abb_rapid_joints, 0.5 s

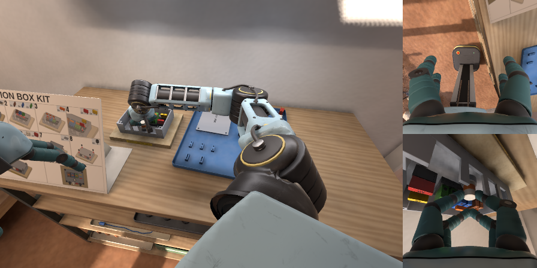R joints 51 65 -53 97 -135 72 151, 587 -422 74, 51 -26 -82, 49 87 3, 14, tips 19 -15 129, 19 15 130, -19 4 126, -19 -5 126. L joints 115 6 -89 84 -66 96 -11, 408 -53 266, 0 0 -100, 0 -100 0, 112, tips 19 66 131, 19 -66 131, -19 -66 131, -19 66 131. Torso joints 691. Base. Head -59 45. Camera 95 -72 543, 36 -60 -71, -86 -51 0
T_ROB_R: MoveAbsJ [50.5,64.7,-53.3,96.6,-134.8,71.6,151.0], vmax, fine, tool0;
T_ROB_R: g_MoveTo 13.8;
T_ROB_R: Set_thumb [18.9,-15.1,129.0];
T_ROB_R: Set_index [18.6,14.9,129.9];
T_ROB_R: Set_middle [-18.6,4.4,126.2];
T_ROB_R: Set_ring [-18.6,-4.9,126.2];
T_ROB_L: MoveAbsJ [114.6,6.4,-89.2,83.5,-66.1,96.0,-11.4], vmax, fine, tool0;
T_ROB_L: g_MoveTo 111.7;
T_ROB_L: Set_thumb [18.6,66.1,131.0];
T_ROB_L: Set_index [18.6,-66.1,131.1];
T_ROB_L: Set_middle [-18.6,-66.1,131.0];
T_ROB_L: Set_ring [-18.6,66.1,131.0];
Set_torso [690.9];
Set_base [0.0,0.0,0.0];
Set_head [-59.1,45.1];

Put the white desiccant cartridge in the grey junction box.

T_ROB_R: MoveAbsJ [50.2,64.5,-53.4,96.2,-135.0,71.1,151.0], vmax, fine, tool0;
T_ROB_R: g_MoveTo 13.3;
T_ROB_R: Set_thumb [18.9,-17.3,129.1];
T_ROB_R: Set_index [18.6,17.1,130.0];
T_ROB_R: Set_middle [-18.6,6.6,126.3];
T_ROB_R: Set_ring [-18.6,-7.1,126.3];
T_ROB_L: MoveAbsJ [114.5,6.3,-89.3,83.3,-66.1,96.1,-11.6], vmax, fine, tool0;
Set_base [0.0,0.1,0.0];
